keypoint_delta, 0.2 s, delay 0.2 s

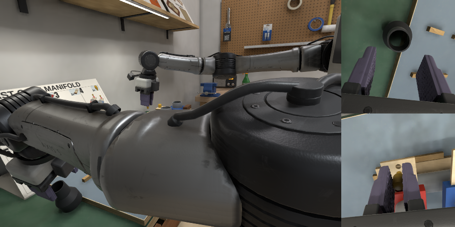R -108 163 782, -13 99 7, 44 0 90, 14. L -242 224 339, -16 88 44, 30 -38 87, 54. Base. Camera 1205, -1 27 96, 100 4 0

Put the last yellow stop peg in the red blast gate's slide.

R499514498506499512493500487 L501500500 B500500500
